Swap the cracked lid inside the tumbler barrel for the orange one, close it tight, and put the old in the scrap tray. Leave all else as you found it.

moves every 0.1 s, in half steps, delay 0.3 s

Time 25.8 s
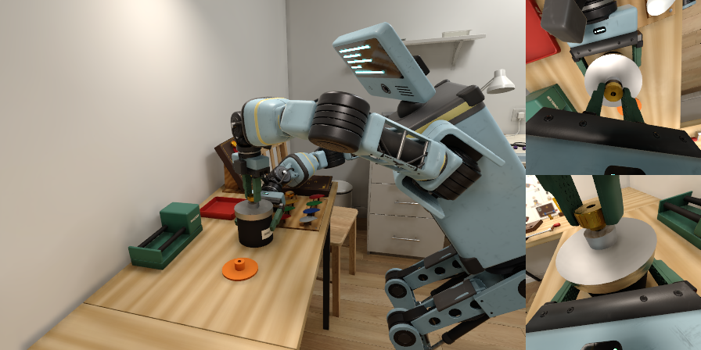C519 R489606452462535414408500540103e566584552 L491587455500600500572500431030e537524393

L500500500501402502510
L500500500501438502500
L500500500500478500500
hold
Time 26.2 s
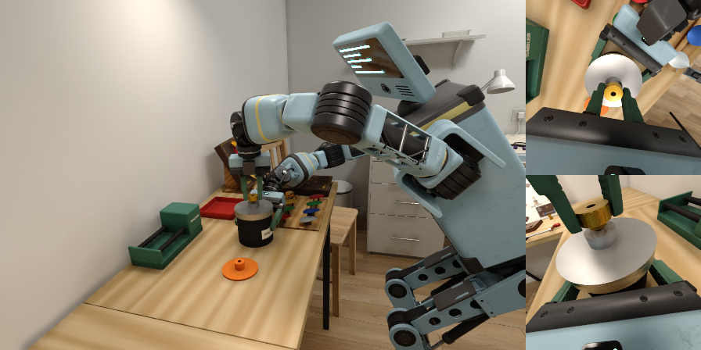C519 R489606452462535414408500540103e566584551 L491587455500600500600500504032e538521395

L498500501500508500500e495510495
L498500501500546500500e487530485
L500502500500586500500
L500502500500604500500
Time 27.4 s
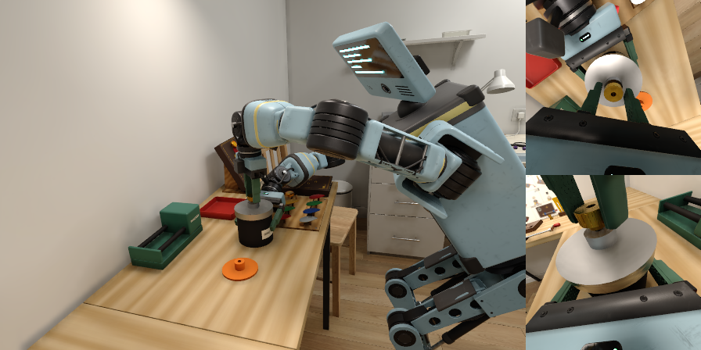C519 R489606452462535414408500540103e566584551 L491587455500600500534500406040e536528392

L500500500500608500500
L500502500500606500500
L500502500498606501500e493518498
L498500501498606501500
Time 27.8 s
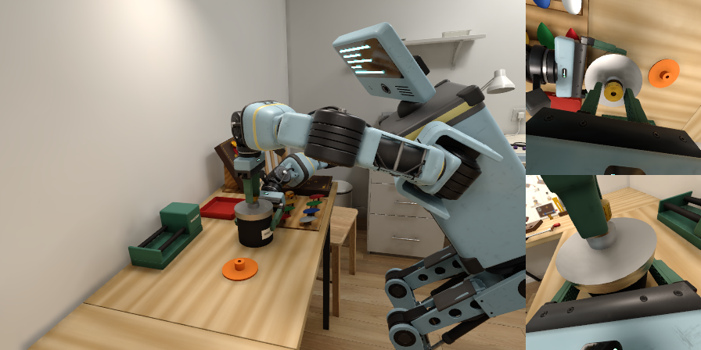C519 R489606452462535414408500540103e566584552 L491587455500600500454500411040e534531391

L500500500499606498500
L500500500500608500500
L500502500500606500500
L500500500500606500500e495518497
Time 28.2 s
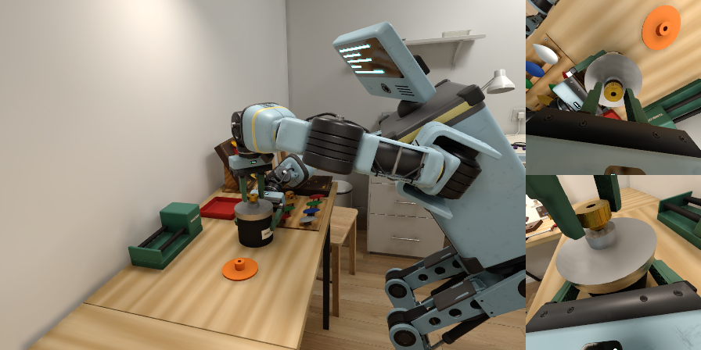C519 R489606452462535414408500540103e566584551 L491587455500600500404500472040e533534390

L498500501500606500500
L498502501500608500500
L500500500498608501500
L500500500498606501500
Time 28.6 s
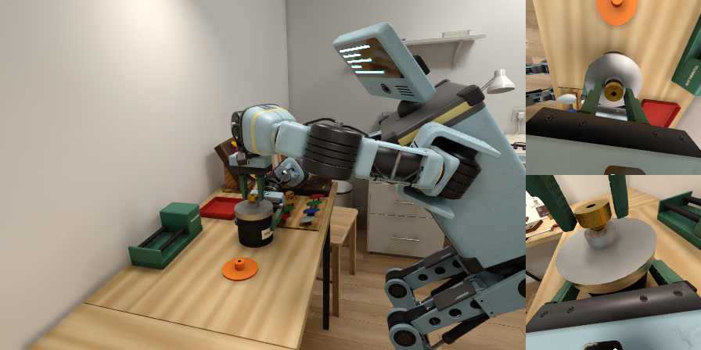C519 R489606452462535414408500540103e566584551 L491587455500600501413500550040e533537390

L500500500500606500500
L500500500500606500500
L500500500500606500500
L498500501500606500500e496510501
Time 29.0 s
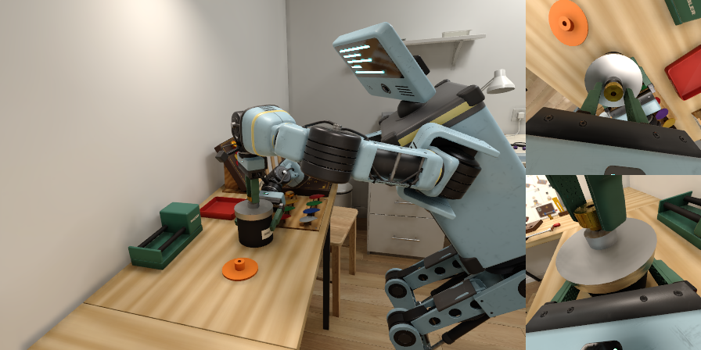C519 R489606452462535414408500540103e566584551 L491587455500600500478500597040e532538390

L498500501500600500500
L500502500500562500500
hold
hold
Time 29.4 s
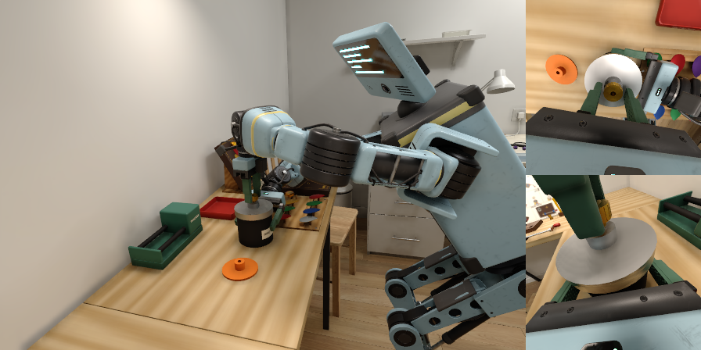C519 R489606452462535414408500540103e566584551 L491587455500600500555500584040e532539390

L500500500499500498460
hold
L500500500500500500500
hold
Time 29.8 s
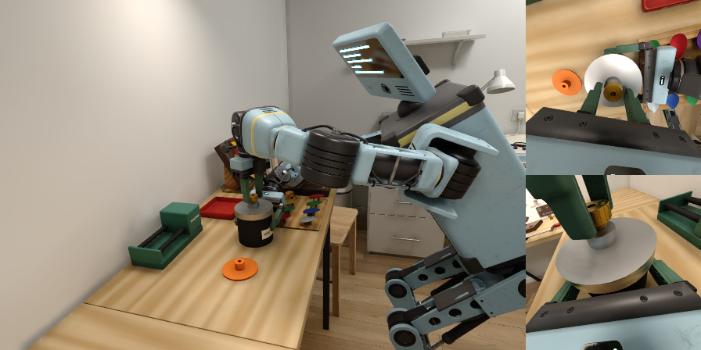C519 R489606452462535414408500540103e566584551 L491587455500600500569500573038e532540389

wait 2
L500500500500454500500
L500500500500410500500e501494502
L500500500500396500500
L500500500500394500500e501494502
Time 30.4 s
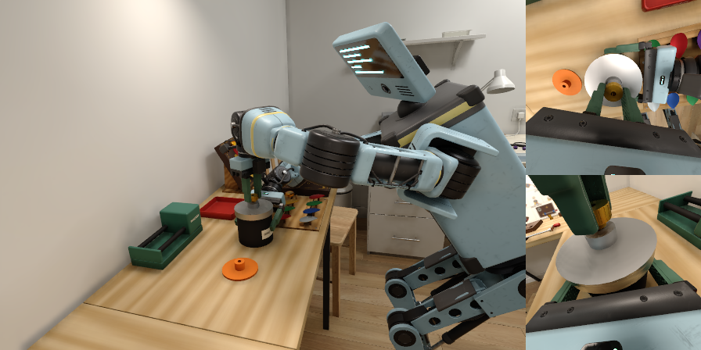C519 R489606452462535414408500540103e566584552 L491587455500600500569500572030e532540390

L498500501500392500500
L498500501500392500500
L500500500500394500500e502490501
L500500500500394500500
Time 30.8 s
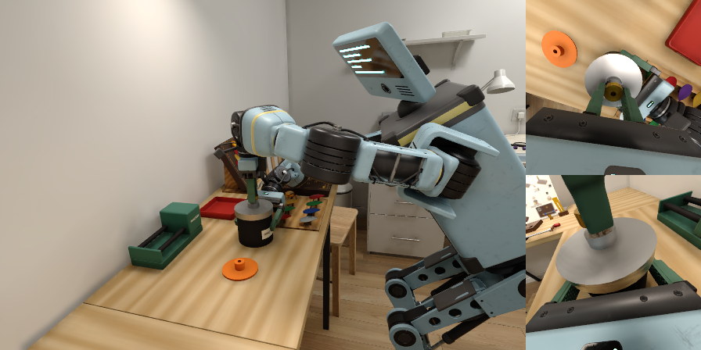C519 R489606452462535414408500540103e566584551 L491587455500600500502500600030e532538390

L500500500500394500500
L500500500500394500500e502492501
L500500500500392500500
L500500500500392500500
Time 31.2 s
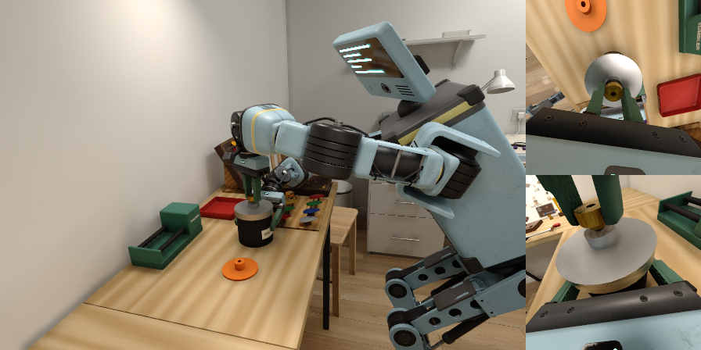C519 R489606452462535414408500540103e566584551 L491587455500600500429500570030e533536390

L500500500500394500500e504488501
L500500500500394500500
L500500500500394500500
L500500500500392500500e504490501
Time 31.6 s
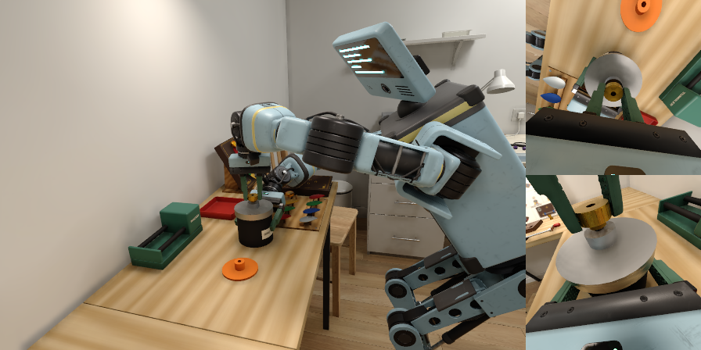C519 R489606452462535414408500540103e566584551 L491587455500600500400500496030e534533391

L500500500500392500500
L500500500500394500500
L500500500500394500500
L500500500500394500500e505488503
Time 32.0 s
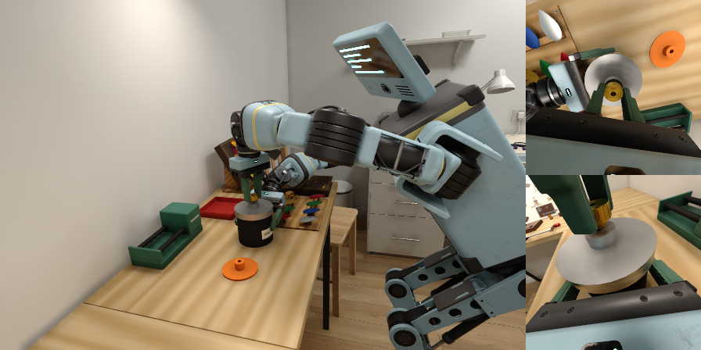C519 R489606452462535414408500540103e566584551 L491587455500600500434501424030e534531391

L500500500500392500500
L500500500500392500500
L501500502500394500500
L501500502500394500500e505486505
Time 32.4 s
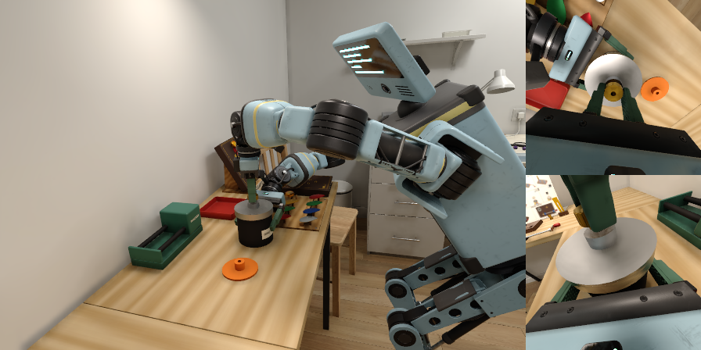C519 R489606452462535414408500540103e566584551 L491587455500600500509500400030e536528392

L501500502500394500500
L501500502500394500500
L501500502500392500500
L501500502500402500510
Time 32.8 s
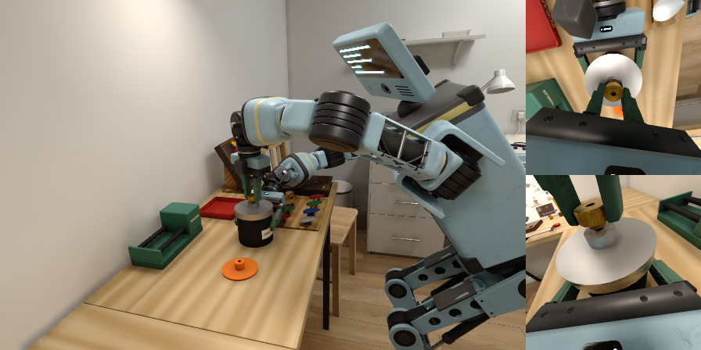C519 R489606452462535414408500540103e566584551 L491587455500600500579500439030e537524393

L501500502500440500500
L501500502500478500500
hold
L498500501500508500500e496508495
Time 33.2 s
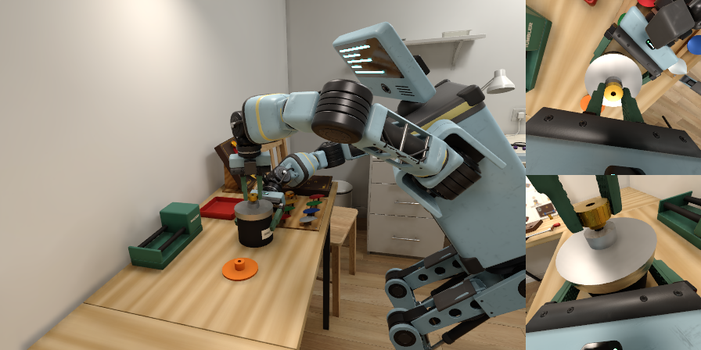C519 R489606452462535414408500540103e566584551 L491587455500600500599500513031e539519395

L498500501500546500500e487530485
L499500498500586500500
L499502498500602500500
L500500500500606500500e491522492
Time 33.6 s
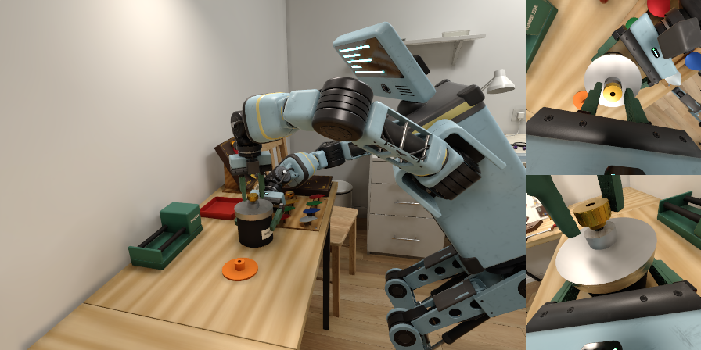C519 R489606452462535414408500540103e566584551 L491587455500600500598500521040e539519396

L500500500498606501500
L498500501500606500500
L500500500500606500500
L500502500500608500500e494518493
